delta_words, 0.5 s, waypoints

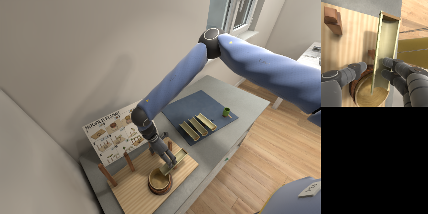R -9 780 370, 37 90 -22, 60 -41 -69, 34, tips 0 -30 177, 15 27 178, -15 27 178. Base. Camera 1678, -5 69 72, 100 7 0

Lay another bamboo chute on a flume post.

R left 3 up 13 away 1 open 5t500497500i500503500m500503500 B500500500
